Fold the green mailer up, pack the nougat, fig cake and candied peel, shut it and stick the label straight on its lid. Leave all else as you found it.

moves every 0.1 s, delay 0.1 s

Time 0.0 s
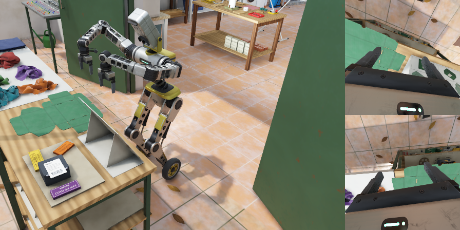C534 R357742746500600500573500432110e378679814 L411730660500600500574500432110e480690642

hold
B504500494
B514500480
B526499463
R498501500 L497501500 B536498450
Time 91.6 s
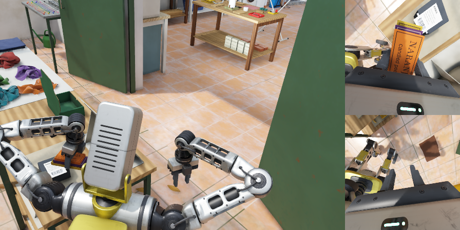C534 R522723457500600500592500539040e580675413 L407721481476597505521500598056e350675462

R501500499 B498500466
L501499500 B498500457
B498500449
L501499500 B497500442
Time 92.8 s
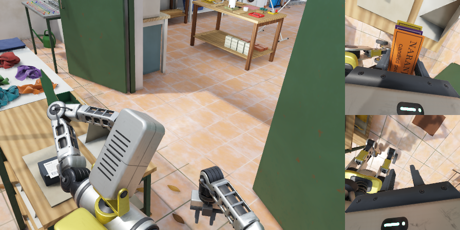C534 R541723407500600500598500482040e565675339 L458721492483597517571500570056e400674507

B497500429
B497500433
B497500439
B497500446
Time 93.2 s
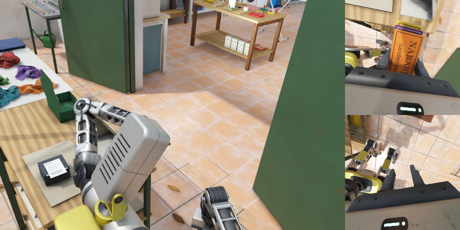C534 R540723388500600500592500461040e549675316 L477721488487597521584500554056e424674515

B498500453
B498501461
R500500501 B499501471
L499499500 B499500481
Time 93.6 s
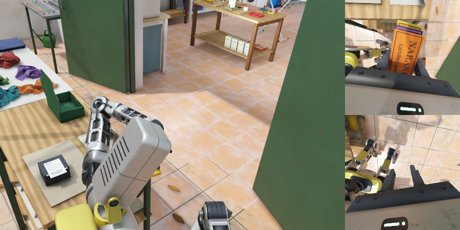C534 R538723377500600500587500450040e538675305 L487721484489597522590500543056e438675518

B499499490
L499499500 B501500498
R500500500 B505500503
B510500507
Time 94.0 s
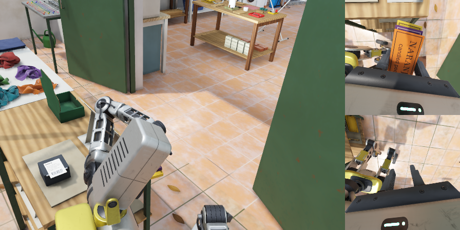C534 R538722376500600500586500449040e537675304 L489721484490597522591500542056e440675518

B515500510
B520500512
B525500515
B530501518
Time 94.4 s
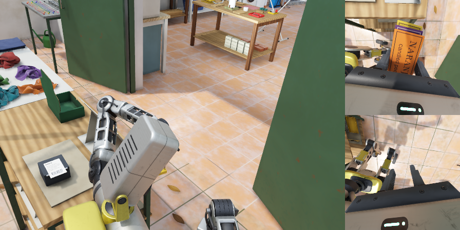C534 R547723383500600500588500452040e549675311 L493721489489597522589500545056e443675521

B534501521
R500500501 B538501523
B542501526
B546501528
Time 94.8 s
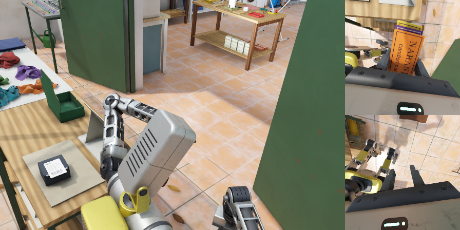C534 R562723397500600500591500459040e569675326 L501721499488597521586500551056e449675528

B550501531
B553502533
B557502535
B560502537
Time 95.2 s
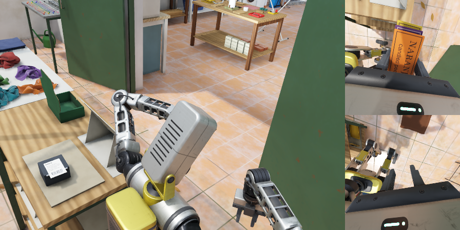C534 R582722419500600500595500468040e597675349 L512721514485597520580500560056e456675537

B562502539
B564502540
L499499500 B567503541
B569503542
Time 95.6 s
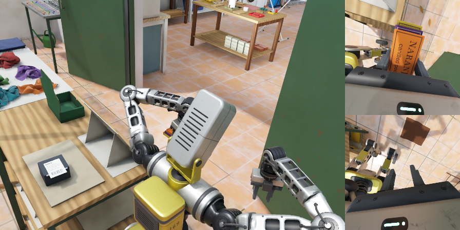C534 R604723449500600500598500480040e627675381 L522721534483597518572500569056e464675550

B570503543
B571503544
R500500500 B572503545
B573503545
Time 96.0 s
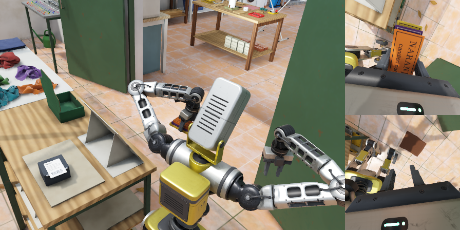C534 R623723484500600500600500494040e655675420 L530721557481597515562500579056e471675565

B573503545
B572503545
B572503545
B571503544
